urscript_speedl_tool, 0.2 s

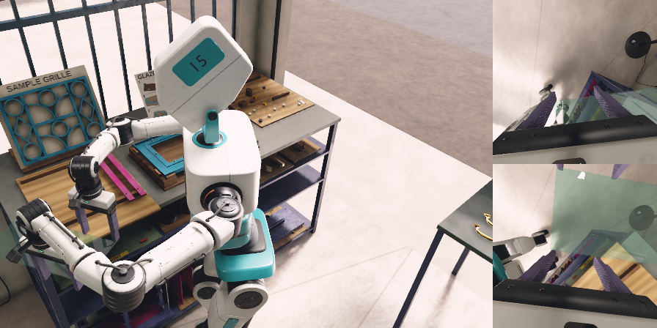R -411 995 903, 1 100 -2, -95 2 30, 95. L -467 990 724, 2 100 2, -95 1 30, 95. Base. Camera 1123, 3 61 79, 100 -4 0

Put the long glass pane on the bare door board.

speedl(in_tool([0.000, 0.000, 0.000, 0.00, 0.00, 0.00]), a=5) # right
rq_move(65) # right
speedl(in_tool([0.000, 0.000, 0.000, 0.00, 0.00, 0.00]), a=5) # left
rq_move(66) # left
set_base([0.000, 0.000, -0.14])
